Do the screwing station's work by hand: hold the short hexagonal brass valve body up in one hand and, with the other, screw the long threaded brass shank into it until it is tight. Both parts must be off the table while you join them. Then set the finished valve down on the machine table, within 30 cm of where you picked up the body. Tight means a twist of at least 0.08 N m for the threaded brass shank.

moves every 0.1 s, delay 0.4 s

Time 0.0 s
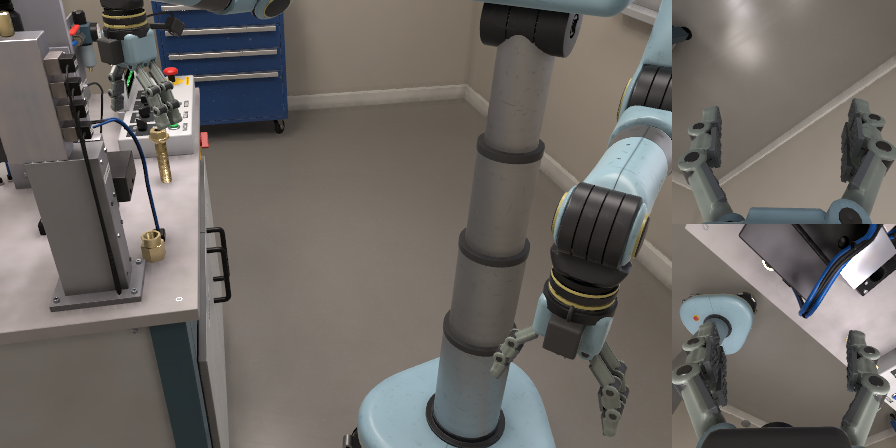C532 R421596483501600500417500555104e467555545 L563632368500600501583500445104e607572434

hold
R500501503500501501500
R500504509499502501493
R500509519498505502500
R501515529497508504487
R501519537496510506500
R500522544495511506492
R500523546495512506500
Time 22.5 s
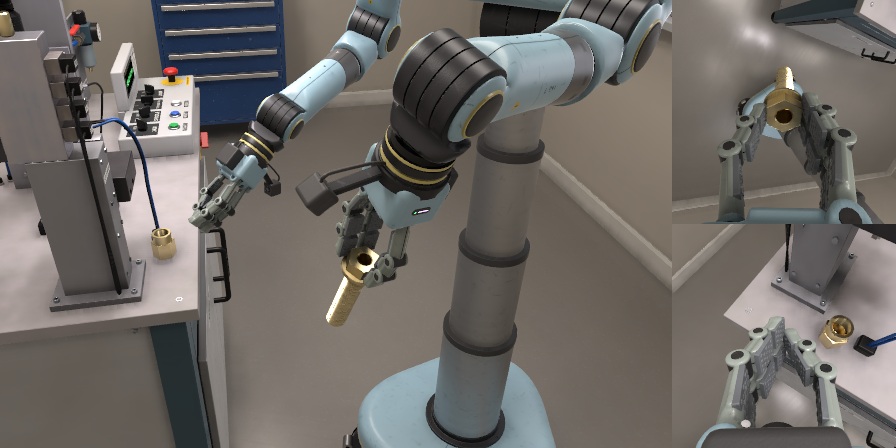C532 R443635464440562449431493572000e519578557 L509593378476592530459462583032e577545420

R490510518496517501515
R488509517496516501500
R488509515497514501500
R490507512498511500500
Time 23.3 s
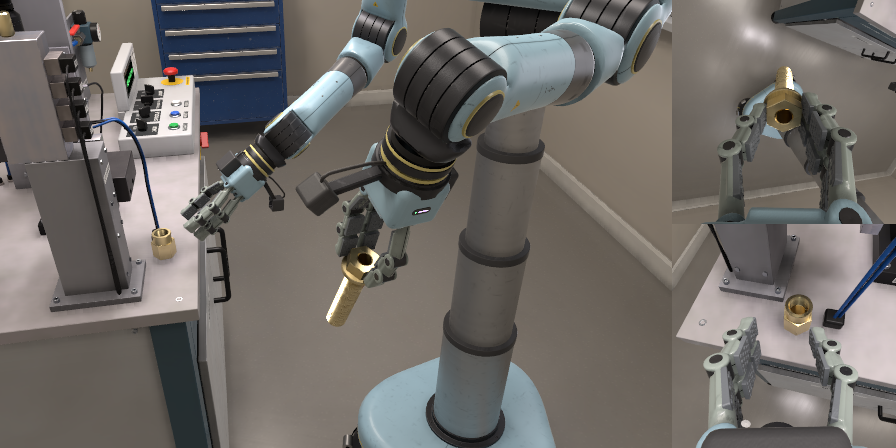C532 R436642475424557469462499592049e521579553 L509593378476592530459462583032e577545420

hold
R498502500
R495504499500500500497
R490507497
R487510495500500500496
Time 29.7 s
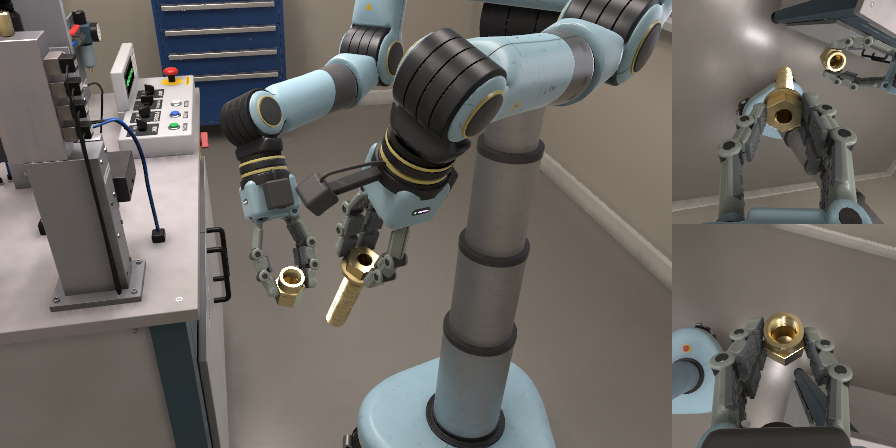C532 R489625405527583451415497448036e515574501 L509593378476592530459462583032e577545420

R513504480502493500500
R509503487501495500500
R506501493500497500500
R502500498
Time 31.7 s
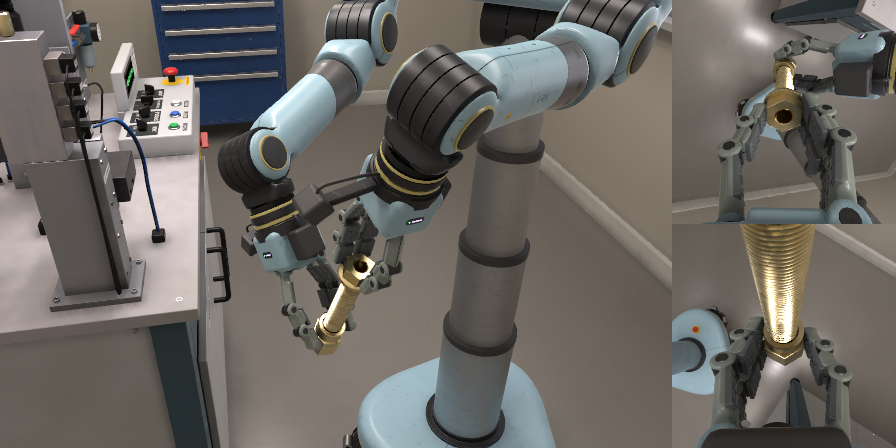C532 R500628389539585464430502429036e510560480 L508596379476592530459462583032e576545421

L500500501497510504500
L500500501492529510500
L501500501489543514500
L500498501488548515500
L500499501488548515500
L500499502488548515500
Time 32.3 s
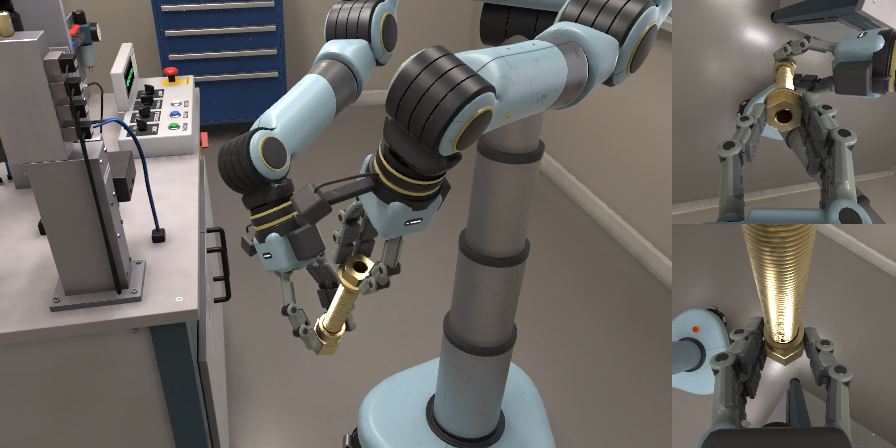C532 R500628389539585464430502429036e510560480 L508597379476592530470464588032e576546421

L500499502489548515500
L501499502489548515500
R500498500 L501499502489548515500
L501500502489548515500
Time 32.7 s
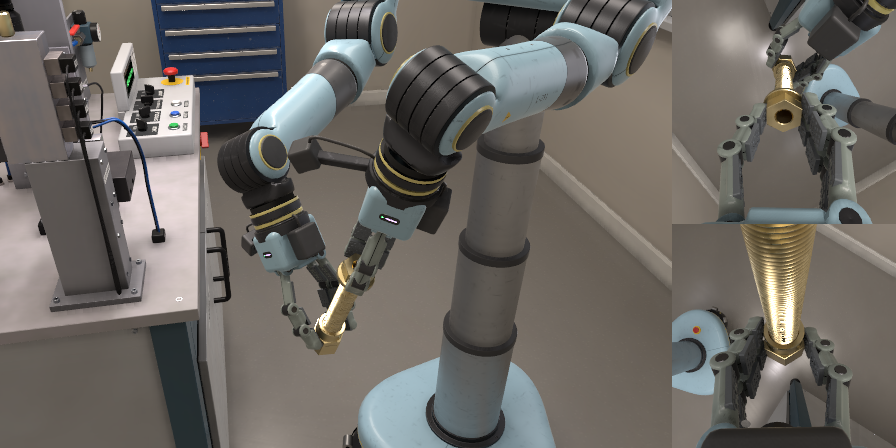C532 R500628389539585464430502429036e510560480 L508597379476593529542484589032e576546421

L501500502489548514500
L501499502488548514500
L501499502488548515500
L501500503488548515500
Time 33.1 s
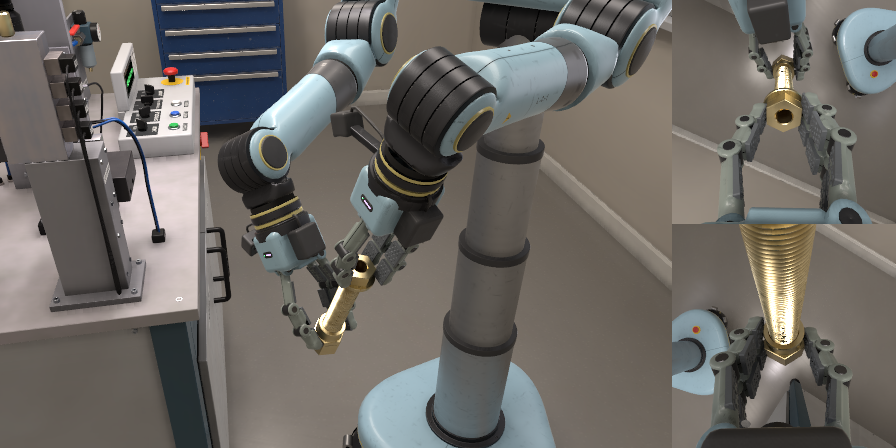C532 R500628389539585464430502429036e511560480 L508597379475592529591512540032e576546421

L501500502488548514500
L501499502488548514500
L502499502488548514500
L502500502488548515500
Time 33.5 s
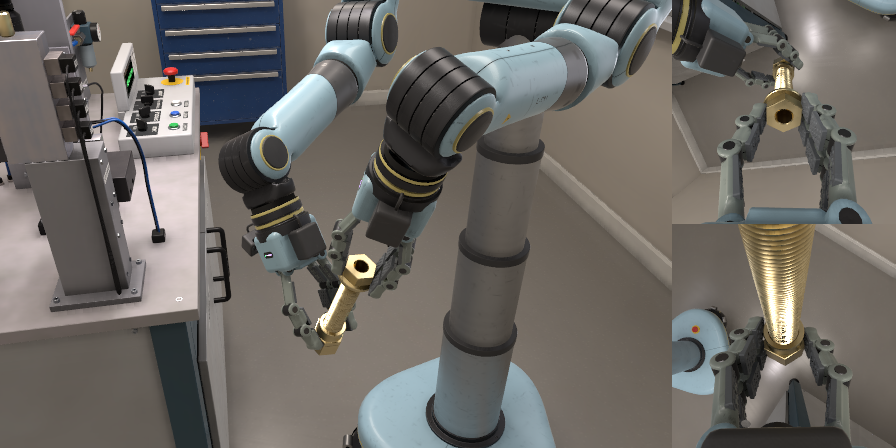C532 R500628389538585464430501428036e511560480 L508597379475592529588534467032e576546421

L502501502489548515500
L501500501488548514500
L501499501488548514500
L501500501488548515500
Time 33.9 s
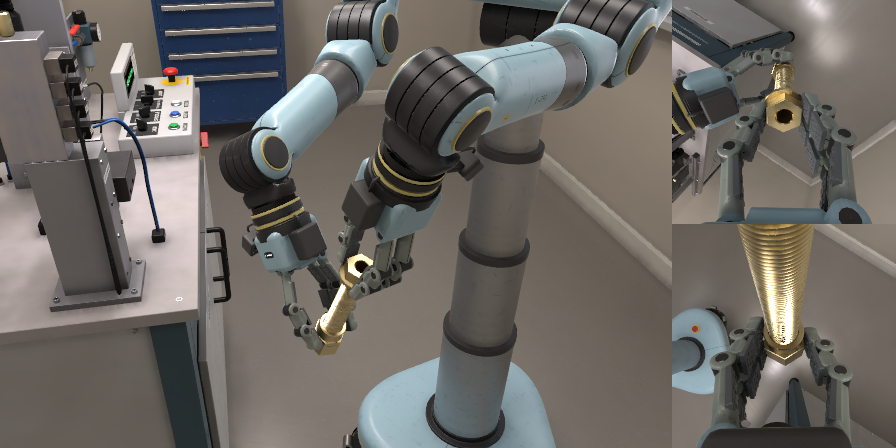C532 R500628389538585464430501428036e511560480 L508597380475592529535536414032e576546422

L502500502488548515500
L502500502488548514500
L501500502488548514500
L501500501488548514500
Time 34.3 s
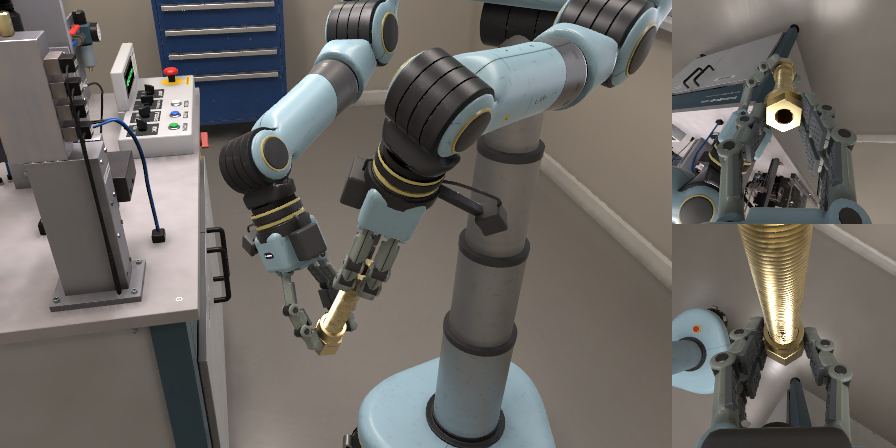C532 R500628389538585464430502429036e511560479 L508597379475592529462518409032e576546421

L501500501488548514500
L502500501488548514500
L501499501488548514500
L501499501489543513500
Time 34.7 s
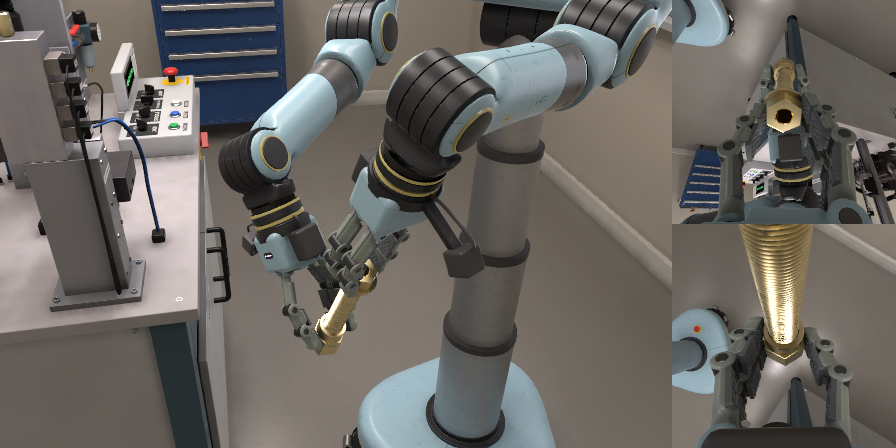C532 R500628389539585464430502429036e510560479 L508597380475592529411489456032e576546422

L500499501493526508500
hold
hold
hold
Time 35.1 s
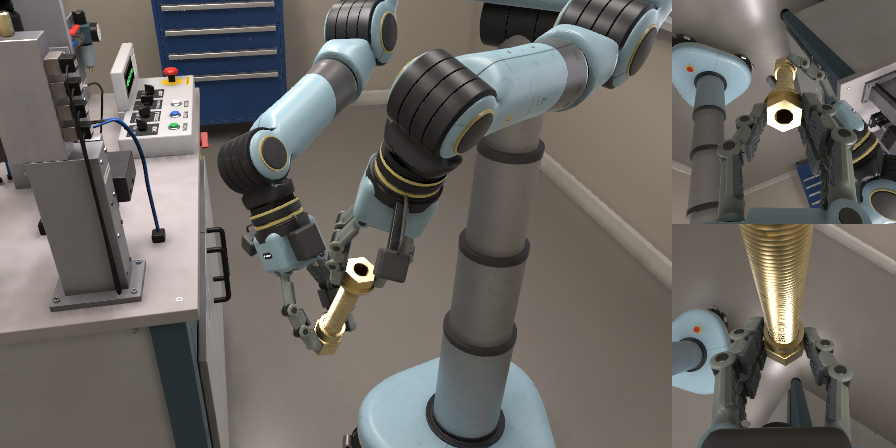C532 R500628389539585464429502429036e510560479 L508597380475592530410467527032e576546421

L501498500
L501497500
L501497500
L501496500
hold
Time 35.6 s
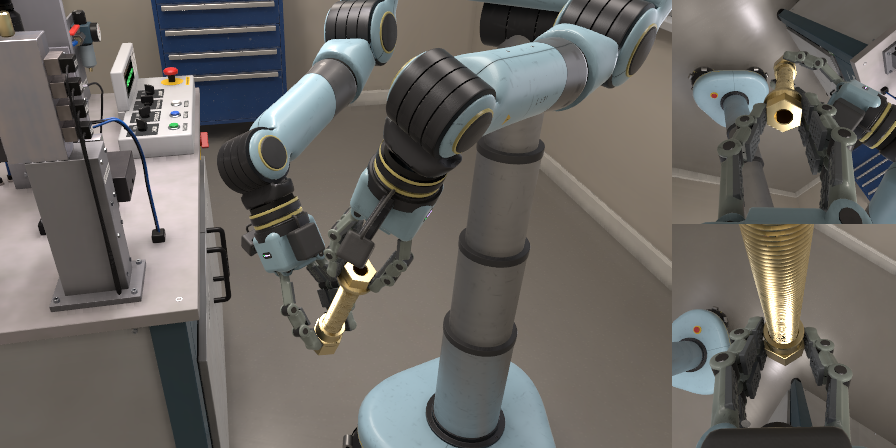C532 R500628389539585464430502429036e510560479 L508597380475592529416464542032e576546421

L501497500
hold
hold
L501498500500501500513
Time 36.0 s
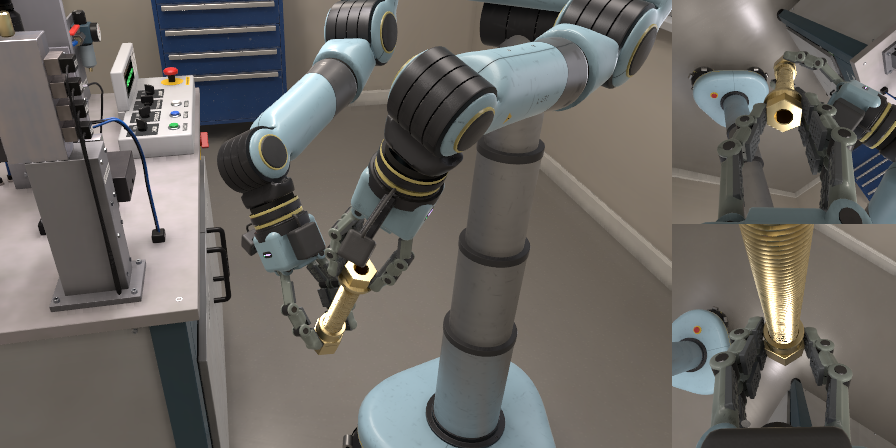C532 R500628389539585464430502429036e510560479 L508597379475592529416464541032e576546421

hold
hold
hold
L501500501503489496500
L501500501509469490500
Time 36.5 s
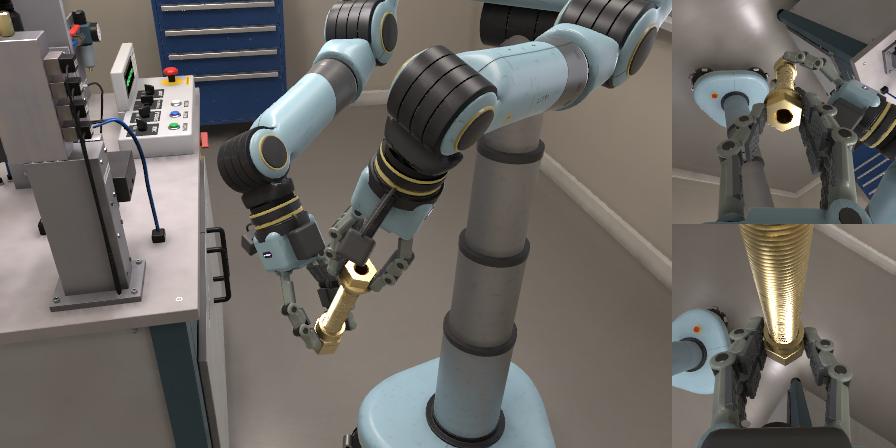C532 R500629389539585464430502429036e510560480 L508596379475592529417464542043e576546421

L500500501512455486500
L500500501513451484500
L500499502513450484500
L501499501513450484500
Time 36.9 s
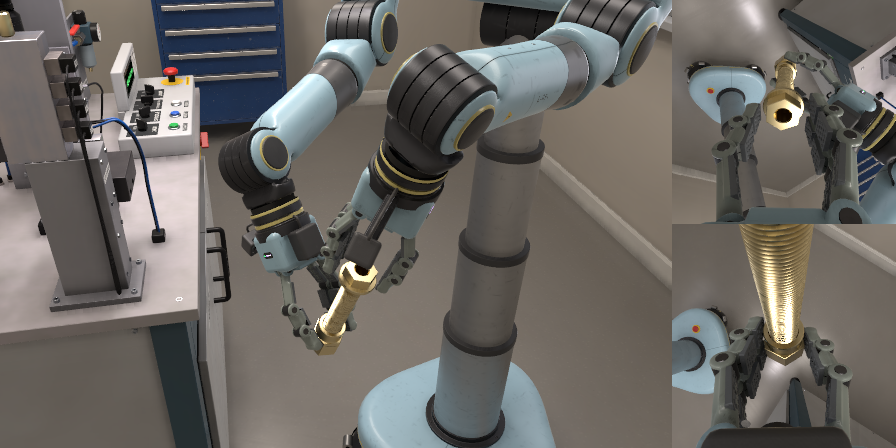C532 R500628389538585464430502429036e511560480 L508596379476592530408469521045e576545421

L501500501513451484500
L501500501513451484500
L500499501513450484500
L500499501513450484500
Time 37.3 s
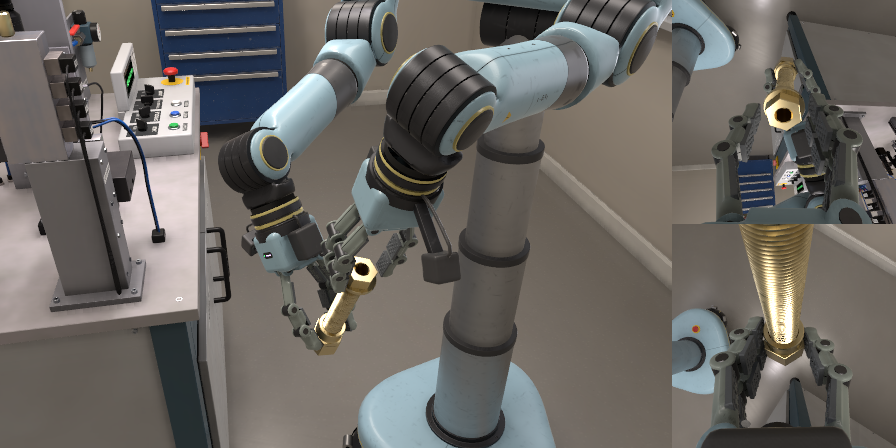C532 R500628389538585464430502429036e511560480 L508596379475592530415494448045e576546421

L500499501513451484500
L501500501513451484500
L501500501513450484500
L501500501513450485500
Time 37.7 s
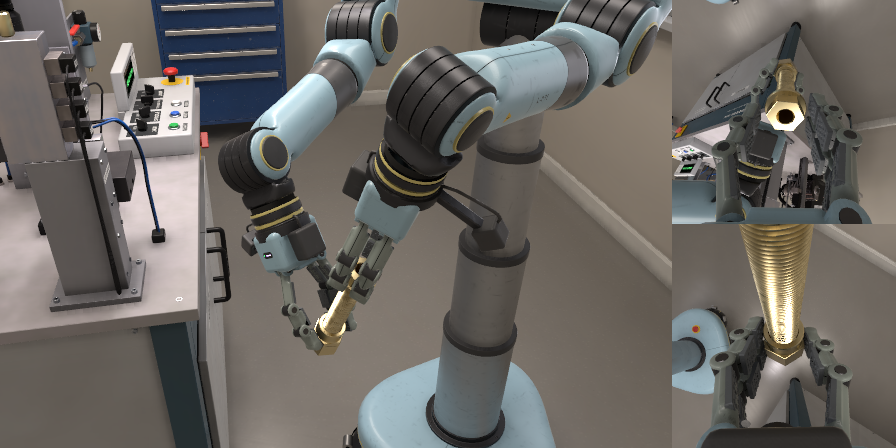C532 R500628389538585464430502429036e511560480 L508597379476592530475524406045e576545421

L500499501513451485500
L500499501513451484500
L500499500513450484500
L500500500513450484500
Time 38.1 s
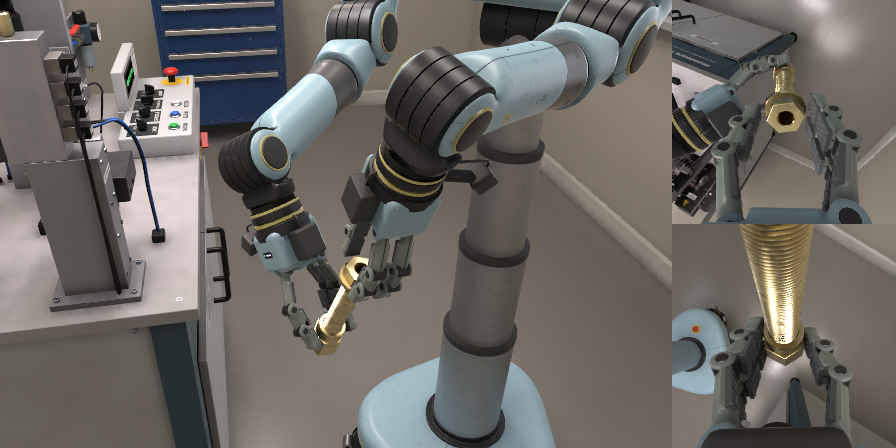C532 R500628389538585464430502429036e511560480 L508597380475592530550538422045e576546421

L501500501513451484500
L501499501513451484500
L500499501513450484500
L500499501512450484500
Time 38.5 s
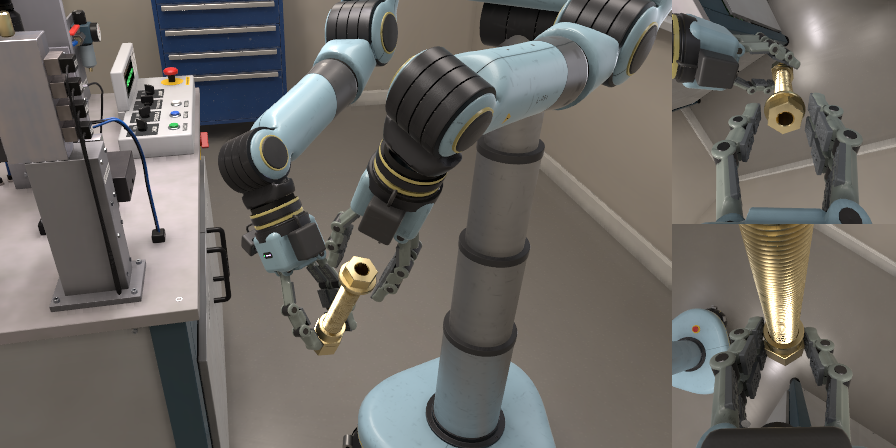C532 R500628389538585464430502429036e511560480 L508597379476592530595529486045e576545421

L500499501512451485500
L501500501513451485500
L501500500513450484500
L501499500513450484500
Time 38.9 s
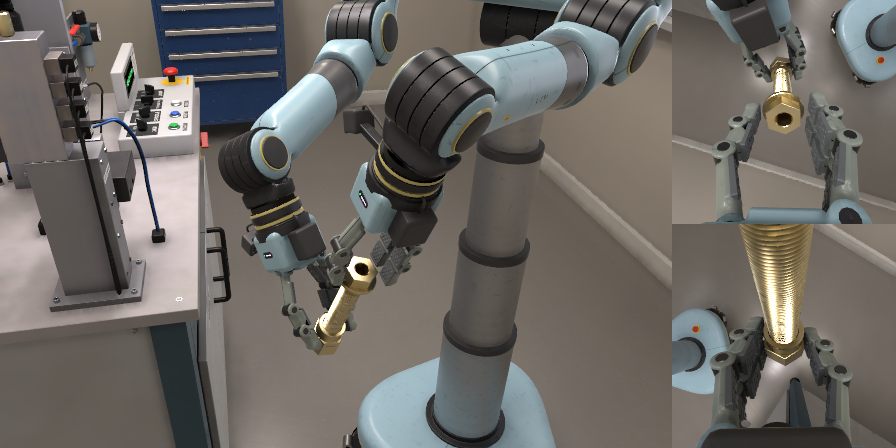C532 R500628389538585464430502429036e511560480 L508597379476592530581502559045e576545421

L500499501510462488500
L500500501505482494500
L500499501501495499500
hold
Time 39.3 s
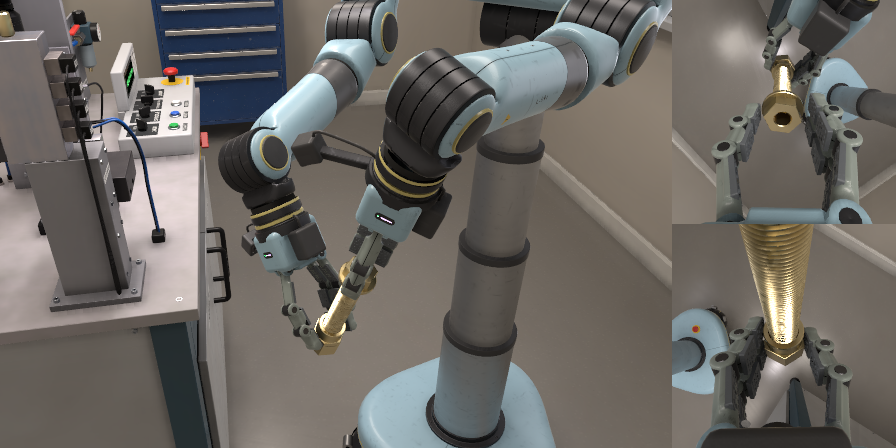C532 R500628389538585464430502429036e511560480 L508597379476592530518474595045e576545421

L501500501500500500460
L501499501500501500460
L501499501500501500460
L500499501500500500464
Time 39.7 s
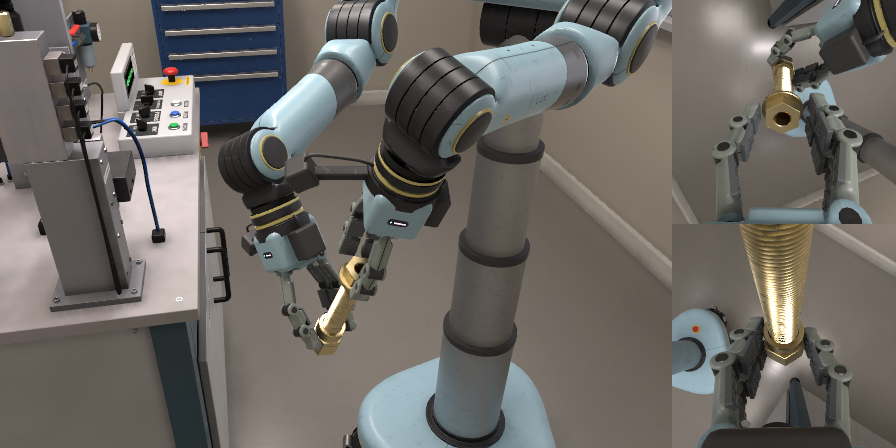C532 R500628389538585464430502429036e511560480 L508597380475592530500469595045e576546421

hold
hold
hold
hold
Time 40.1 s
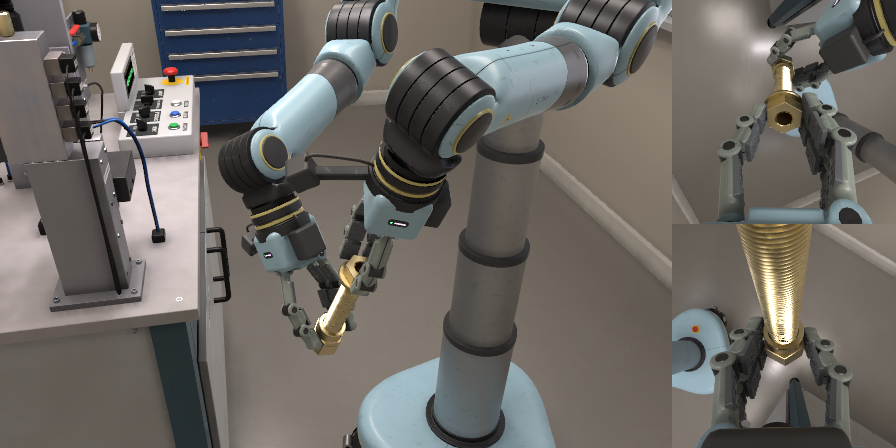C532 R500628389538585464430502429036e511560480 L508597380476592530501469595032e576545421

L501499501494521507500
L501499501489541514500
L501500501487549516500
L500499501487550516500
L500499501488550516500
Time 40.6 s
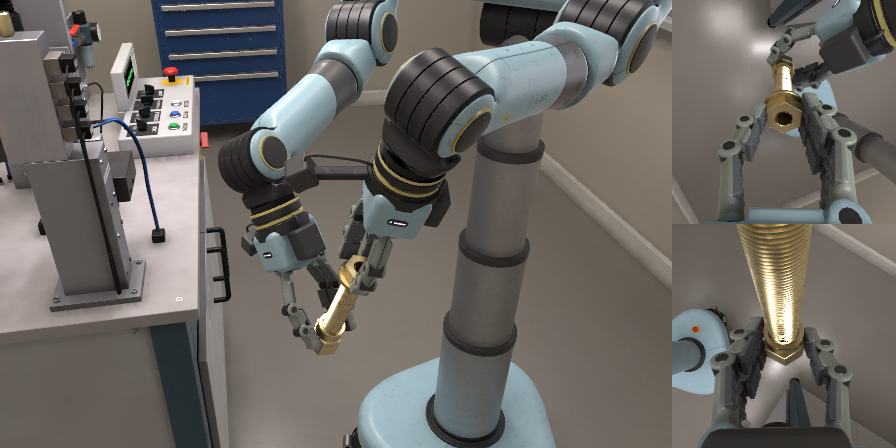C532 R500628389538585464430501429036e511560480 L508597380476592530504470595032e576546421

L500499501488550516500
L501499501488550515500
L501499501488549515500
L501499501488550515500
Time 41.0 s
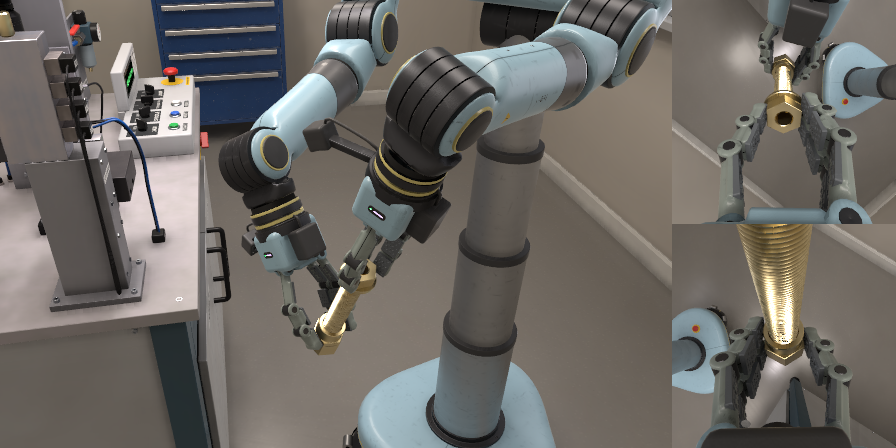C532 R500628389538585464430502429036e511560480 L508597379476593529572497569032e576546421

L501500501488550516500
L501499501487550516500
L501499501487550516500
L500499502487550515500
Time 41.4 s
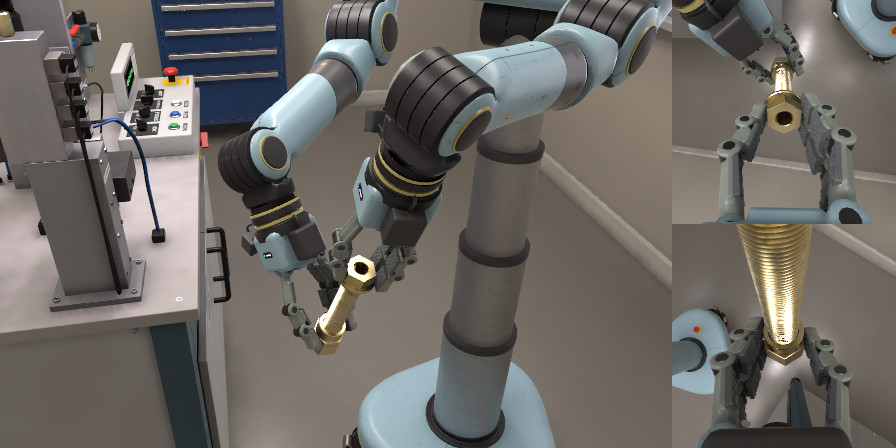C532 R500628389539585464430502429036e510560480 L508597379475592529597525501032e576546421

L500499502488550515500
L500499501488550515500
L501499501488550516500
L501499501488550516500
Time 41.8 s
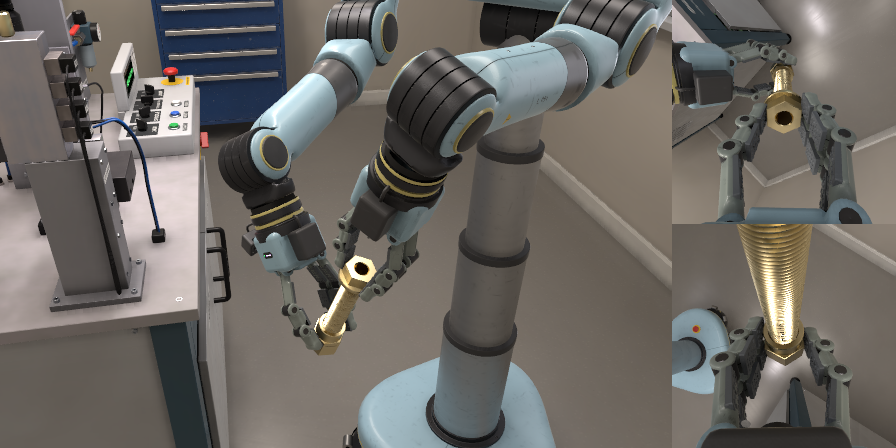C532 R500628389538585464430502429036e510560480 L508597379475592529562538431032e576546421

L501499502488550516500
L501499502488550516500
L501499502488550516500
L501500501488550515500
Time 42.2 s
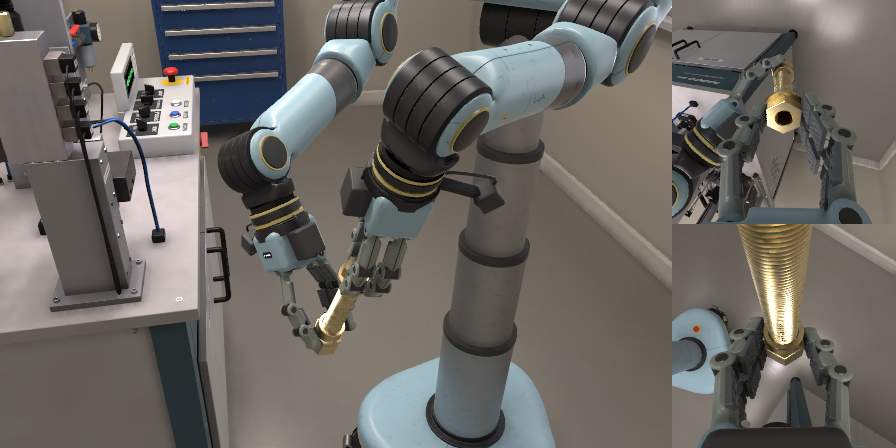C532 R500628389538585464430502429036e510560479 L508597379476593529489527404032e576546421

L501500501488550515500
L501499501488550515500
L501499502488550515500
L501499502487550515500
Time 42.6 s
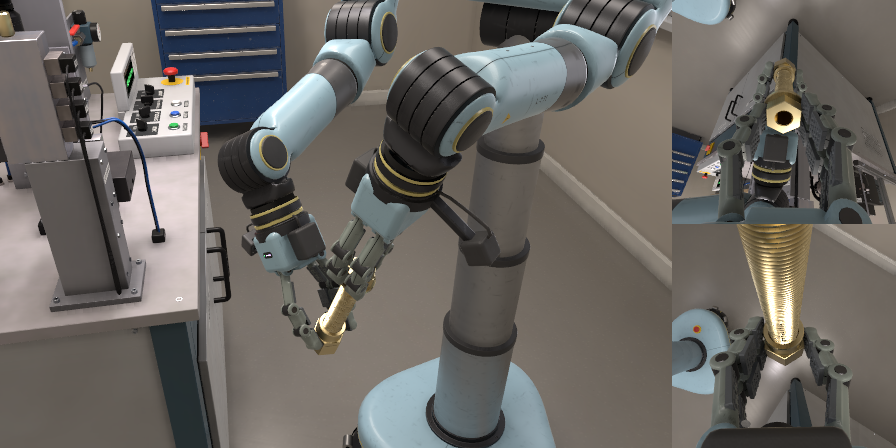C532 R500628389539585464430502429036e510560480 L508597379475592529423499436032e576546422

L501499501488546514500
L501499501493529508500
L501499501498511503500
hold
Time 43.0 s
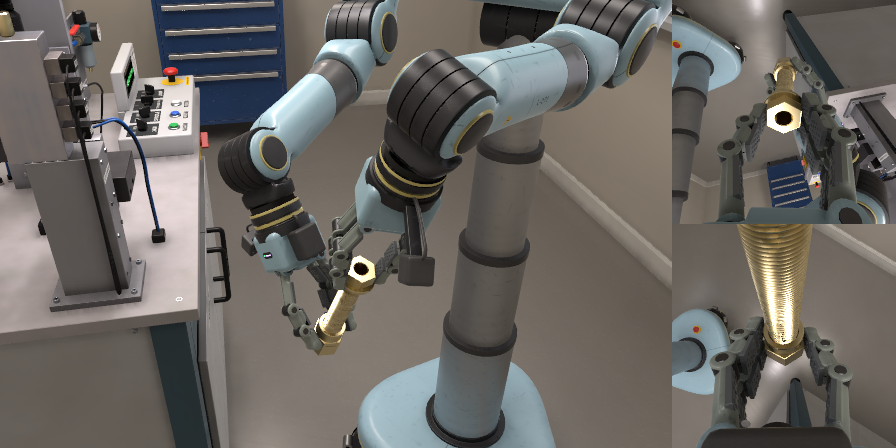C532 R500628389539585464430502429036e510560480 L508597380475592529404472507032e576546421

hold
L501499501500500500513
hold
hold
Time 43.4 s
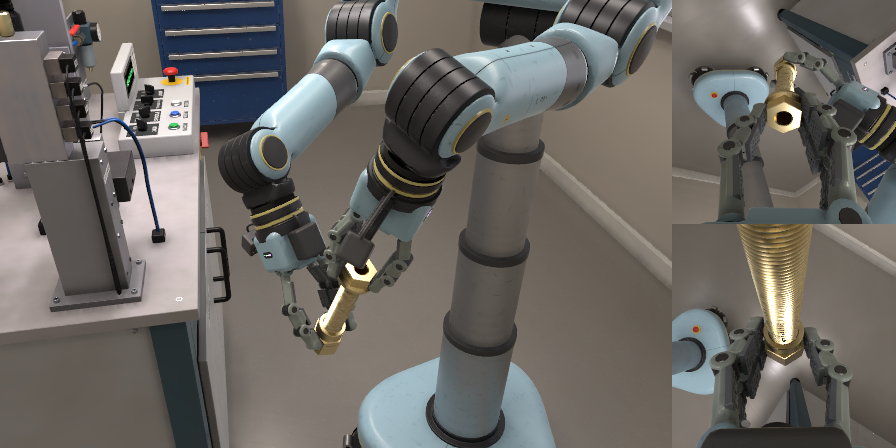C532 R500628389538585464430502429036e511560480 L508597379475592529417464542032e576546421

L500499501
L500499501501497498500
L500499501506479493500
L501499501511460488500
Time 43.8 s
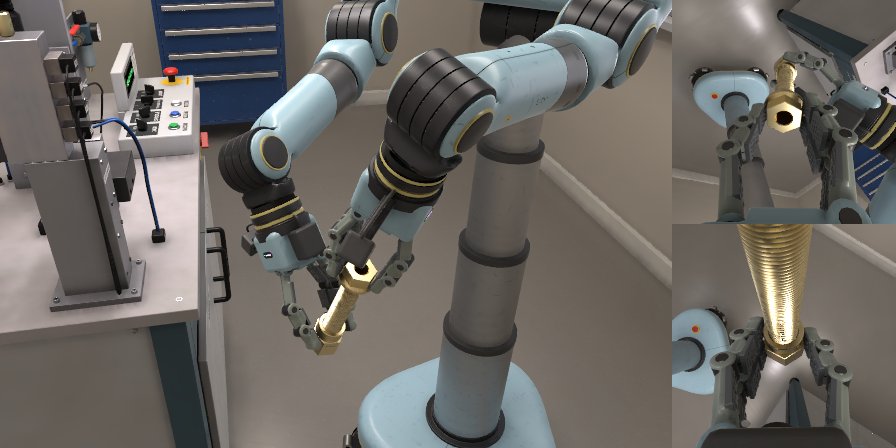C532 R500628389538585464430502429036e511560480 L508597380475592529417464542044e576546421

L501500500512452485500
L501500500513451484500
L500499501513451484500
L500499501513450484500
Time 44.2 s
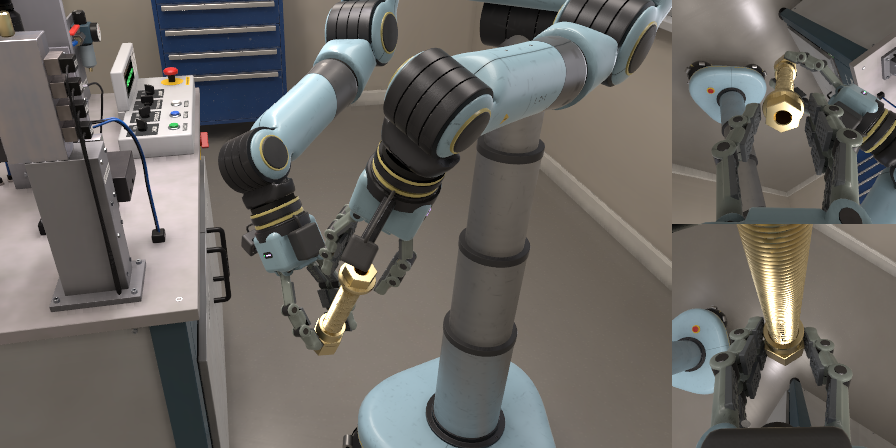C532 R500628389538585464430502429036e511560480 L508597380476592530407469521045e576546421

L500499501513450484500
L501499501513451484500
L501499501513451484500
L501499501513450484500
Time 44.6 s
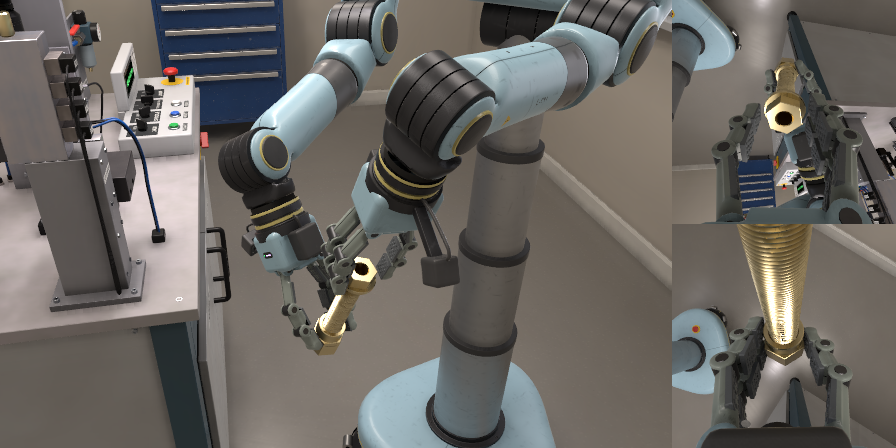C532 R500628389538585464430502429036e511560480 L508597380476592530415494448045e576545421

L500499501513450484500
L500499501513451485500
L500499501512451485500
L501500501513450484500
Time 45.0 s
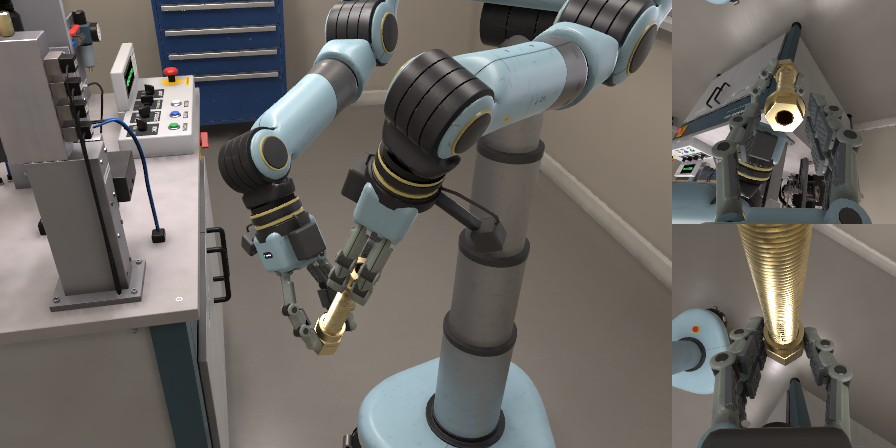C532 R500628389538585464430502429036e511560480 L508597380476592530474524406045e576545421

L501500501513450484500
L501499500513451484500
L500499500513451484500
L500499500513450484500
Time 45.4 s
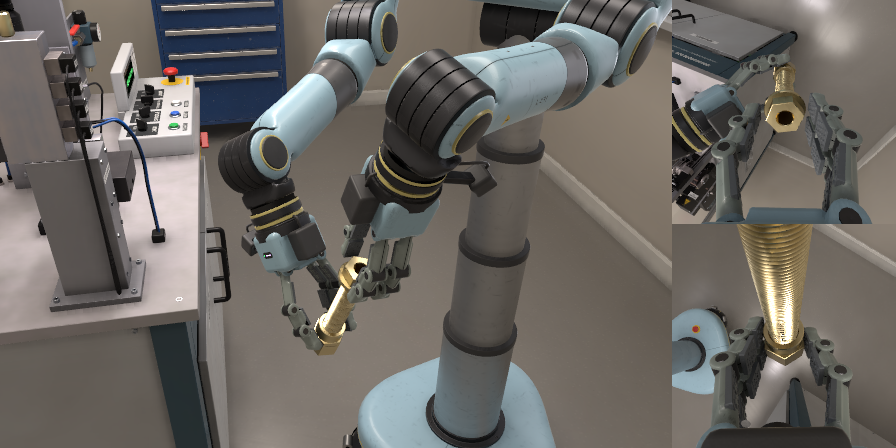C532 R500628389538585464430502429036e511560480 L508597380475592529550538422045e576546421

L500499501513450485500
L501499501513451485500
L501500501513451484500
L501499501513450484500
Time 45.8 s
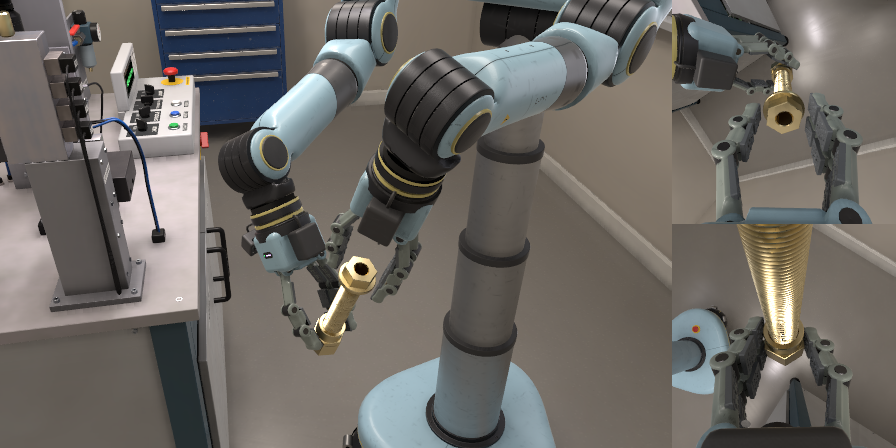C532 R500628389538585464430502429036e511560480 L508597380476592530595529486045e576545421

L500499501513450484500
L500499501513451484500
L500499500512451485500
L501500501511454486500
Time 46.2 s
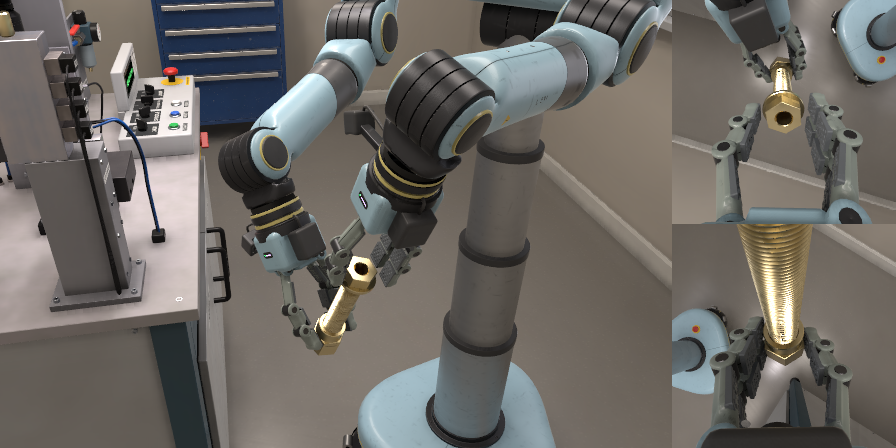C532 R500628389538585464430502429036e511560480 L508597380476592530581502558045e576545421

L501500501508471491500
L501499501503489496500
hold
L500499501500501500460
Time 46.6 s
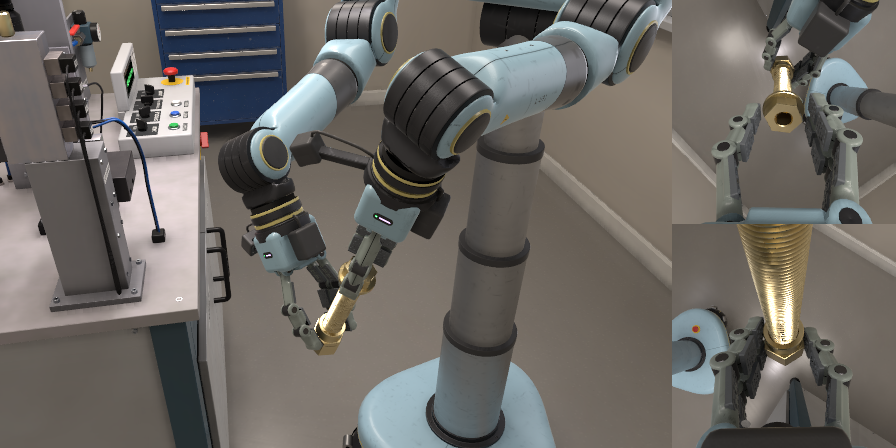C532 R500628389538585464430502429036e511560480 L508597380475592530519475595045e576546421

L500499501500501501460
L500499500500500501460
L501500501500500500466
hold
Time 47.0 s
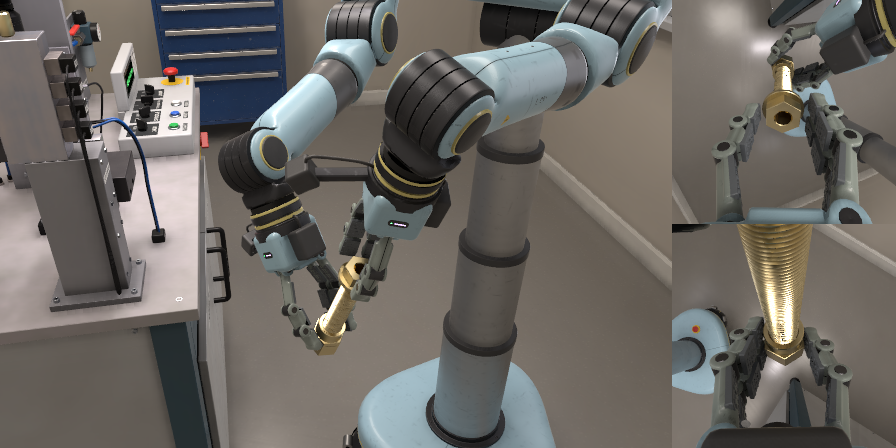C532 R500628389538585464430502429036e511560480 L508597380476592530500469595045e576545421

hold
hold
hold
hold
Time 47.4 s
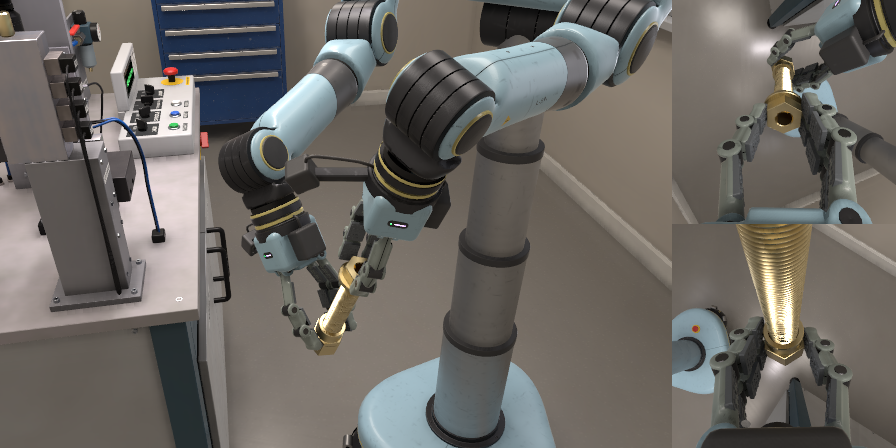C532 R500628389538585464430502429036e511560480 L508597380476592530501469595032e576545421

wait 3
L501500502494521506500
L501500502489541513500
L501500501487549516500
L501500501488550516500
L501500501488550515500
